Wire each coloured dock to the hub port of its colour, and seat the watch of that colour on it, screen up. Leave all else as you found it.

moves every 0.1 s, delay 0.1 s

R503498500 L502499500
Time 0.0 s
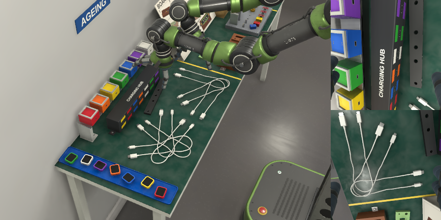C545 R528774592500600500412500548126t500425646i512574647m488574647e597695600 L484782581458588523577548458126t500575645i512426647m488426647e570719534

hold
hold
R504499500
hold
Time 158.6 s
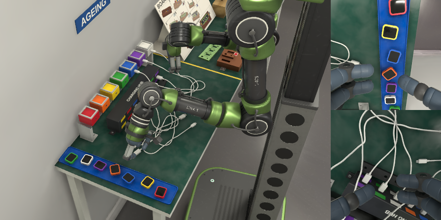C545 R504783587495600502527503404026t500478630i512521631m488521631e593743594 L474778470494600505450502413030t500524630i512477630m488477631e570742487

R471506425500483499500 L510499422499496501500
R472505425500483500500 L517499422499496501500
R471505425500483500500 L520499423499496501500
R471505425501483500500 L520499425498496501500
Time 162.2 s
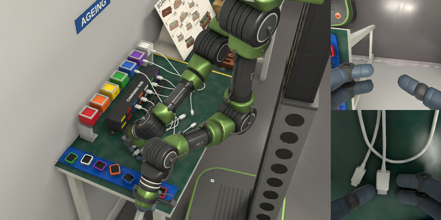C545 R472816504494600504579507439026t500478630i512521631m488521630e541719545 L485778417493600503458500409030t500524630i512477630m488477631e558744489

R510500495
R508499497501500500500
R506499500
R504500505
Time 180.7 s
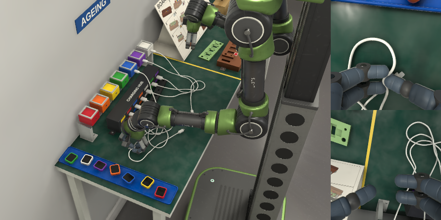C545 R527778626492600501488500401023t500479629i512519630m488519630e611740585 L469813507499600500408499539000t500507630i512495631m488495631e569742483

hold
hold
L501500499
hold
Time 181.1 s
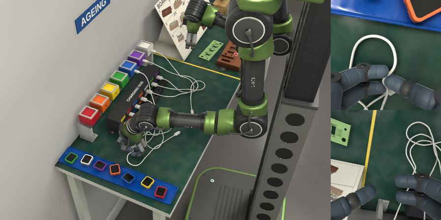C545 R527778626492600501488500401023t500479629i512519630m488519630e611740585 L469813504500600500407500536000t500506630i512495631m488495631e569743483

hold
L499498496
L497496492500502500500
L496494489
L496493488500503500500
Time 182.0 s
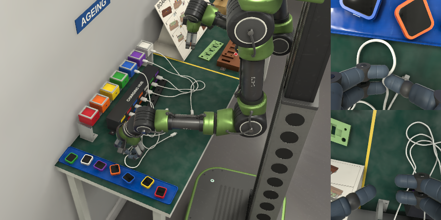C545 R527778626492600501488500401023t500479629i512519630m488519630e611740585 L466810498500600500408500539000t500506630i512495631m488495631e568743485

L497496492
hold
L500499498
hold
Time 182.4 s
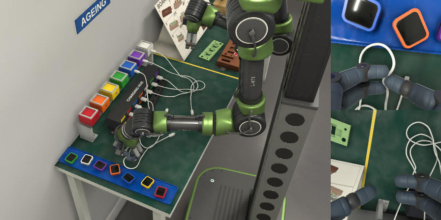C545 R527778626492600501488500401023t500479629i512519630m488519630e611740585 L465810496500600500408500540000t500506630i512495631m488495631e567743485

hold
hold
L497497496
L494495492
L492492488
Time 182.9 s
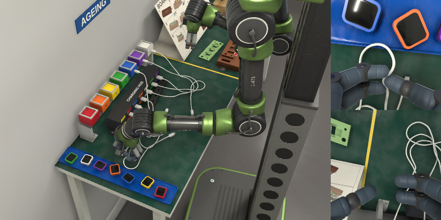C545 R527778626492600501488500401023t500479629i512519630m488519630e611740585 L465809495500600500408500540000t500506630i512495631m488495631e566743485

L492492487
L492492487
L491492487
L491492487
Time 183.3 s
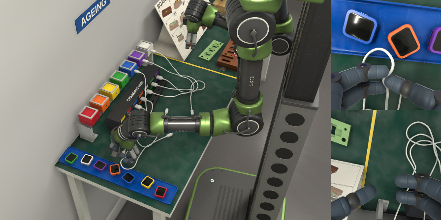C545 R527778626492600501488500401023t500479629i512519630m488519630e611740585 L462807492500600500408500540000t500506629i512495631m488495631e564743486

L492492488
L495494491
hold
hold
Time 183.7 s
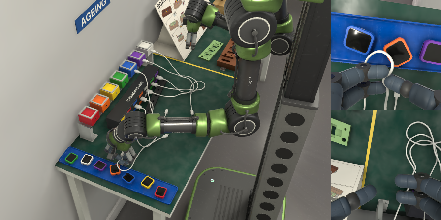C545 R527778626492600501488500401023t500479629i512519630m488519630e611740585 L459805488500600500408500540000t500506629i512495631m488495631e561743486

L500499499
hold
hold
L501498500
L501491501497501501500
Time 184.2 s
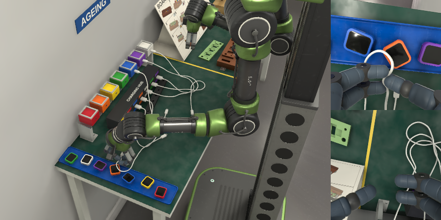C545 R527778626492600501488500401023t500479629i512519630m488519630e611740585 L459805488500600500408500540000t500506629i512495631m488495631e561743486

L501482503495502503500
L501476504492502504500
L502473506492502504500
L502473506492502504500
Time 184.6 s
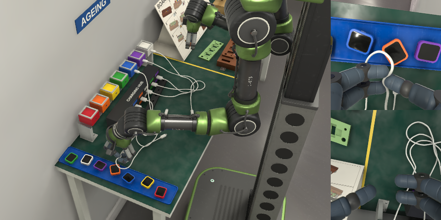C545 R527778626492600501488500401023t500479629i512519630m488519630e611740585 L459798489496600492409500542000t500506629i512495631m488495631e563743486

L502473507492502504500
L502474507492502504500
L503475508492501503500
L504475509492501503500
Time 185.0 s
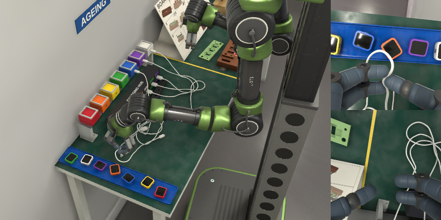C545 R527778626492600501488500401023t500479629i512519630m488519630e611740585 L459789491492598483410500544000t500506629i512495631m488495631e565743485

L504475510493501503500
L505475511493502504500
L506476512493502504500
L506477514493502504500
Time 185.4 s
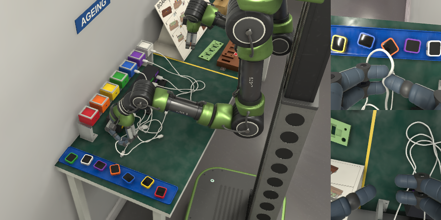C545 R527778626492600501488500401023t500479629i512519630m488519630e611740585 L461781495487596475411500545000t500506629i512495631m488495631e567743483

L506478514494501503500
L505484510496501502500
L503491505
hold
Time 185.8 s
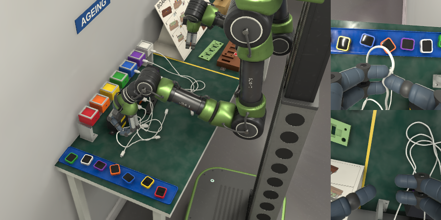C545 R527778626492600501488500401023t500479629i512519630m488519630e611740585 L462775498484594470411500546000t500506629i512495631m488495631e567743482

hold
hold
hold
hold
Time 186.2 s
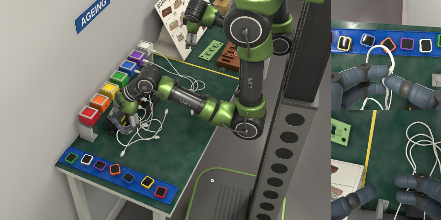C545 R527778626492600501488500401023t500479629i512519630m488519630e611740585 L462775498484594470411500546000t500506629i512495631m488495631e566743482

hold
hold
hold
L498495500
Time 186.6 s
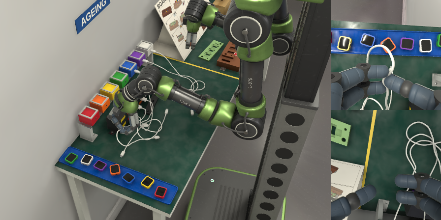C545 R527778626492600501488500401023t500479629i512519630m488519630e611740585 L462775498484594470411500546000t500506629i512495631m488495631e566743482

L495490499500501500500
L492486499
L491486499500501500500
L490486499500501500500
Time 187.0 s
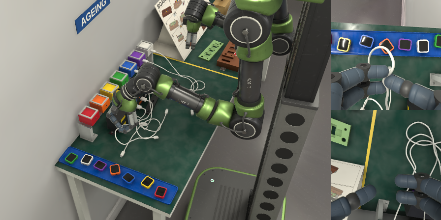C545 R527778626492600501488500401023t500479629i512519630m488519630e611740585 L460772498484594470412500547000t500506629i512495631m488495631e564743483

L490485499
L491485500500501500500
L491485500500501500500
L491485499
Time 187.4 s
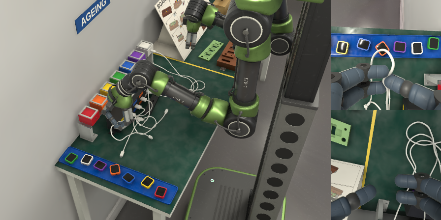C545 R527778626492600501488500401023t500479629i512519630m488519630e611740585 L456767498484594470412500548000t500506629i512495631m488495631e559744485

L491485499500501500500
L494489499
hold
hold
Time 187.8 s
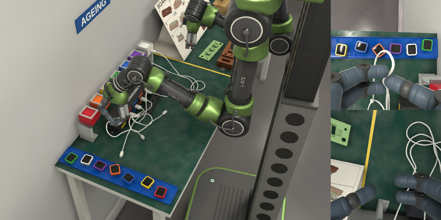C545 R527778626492600501488500401023t500479629i512519630m488519630e611740585 L454764498484594470413501549000t500506630i512495631m488495631e555744486

hold
hold
hold
hold
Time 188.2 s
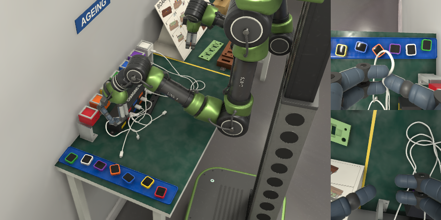C545 R527778626492600501488500401023t500479629i512519630m488519630e611740585 L454764498484594470413501549000t500506630i512495631m488495631e555744486

hold
hold
hold
hold
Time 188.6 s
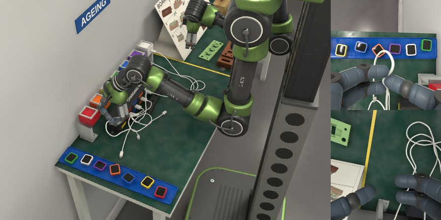C545 R527778626492600501488500401023t500479629i512519630m488519630e611740585 L454764498484594470413501549000t500506630i512495631m488495631e555744486

hold
hold
L508506495
L516514491501499500500
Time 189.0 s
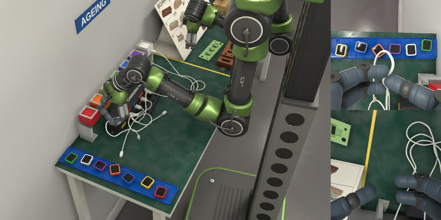C545 R527778626492600501488500401023t500479629i512519630m488519630e611740585 L454764498484594470413501549000t500506630i512495631m488495631e556744485

L522520489501498500500
L524522488501497500500
L524523489501497500500
L523524489501497499500
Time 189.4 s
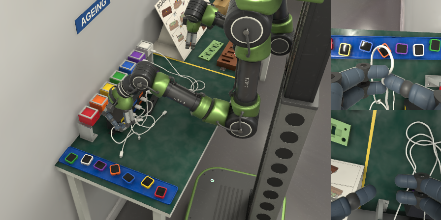C545 R527778626492600501488500401023t500479629i512519630m488519630e611740585 L460770495484594470412500547000t500506630i512495631m488495631e566743483

L522525490501497499500
L520525491502497499500
L520524491
L519524491502498499500
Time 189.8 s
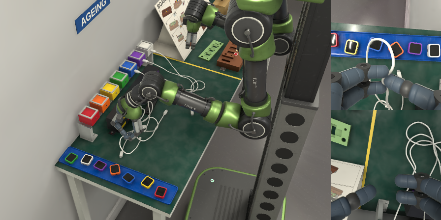C545 R527778626492600501488500401023t500479629i512519630m488519630e611740585 L467778492486595471410500544000t500506629i512495631m488495631e574741482

L519524492502498499500
L518524493502497499500
L518525494502497499500
L518525495502497499500
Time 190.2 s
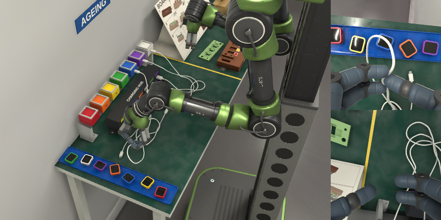C545 R527778626492600501488500401023t500479629i512519630m488519630e611740585 L473787489488596473409500542000t500506629i512495631m488495631e581740481

L518525496503498499500
L518526497503498499500
L517525497503498499500
L517526498503498499500
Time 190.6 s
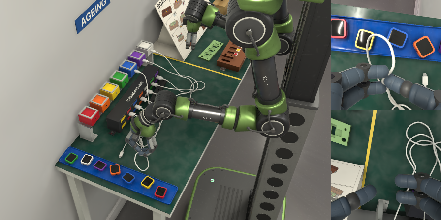C545 R527778626492600501488500401023t500479629i512519630m488519630e611740585 L479795488490597476408500539000t500506629i512495631m488495631e586738481

L516526498504498499500
L515525499504498499500
L511517500503499499500
L506509500
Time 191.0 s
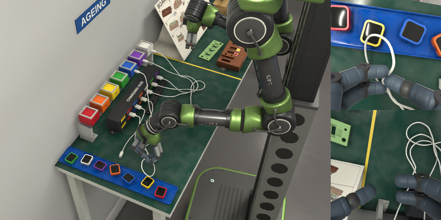C545 R527778626492600501488500401023t500479629i512519630m488519630e611740585 L484804487492598480407500537000t500506629i512495631m488495631e590737481

hold
hold
hold
hold
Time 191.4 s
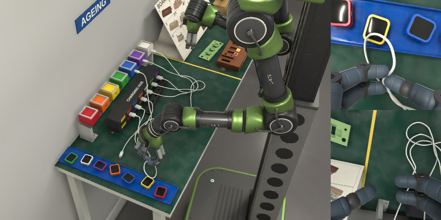C545 R527778626492600501488500401023t500479629i512519630m488519630e611740585 L485805488492598481407500537000t500506629i512495631m488495631e590737481

hold
hold
hold
hold
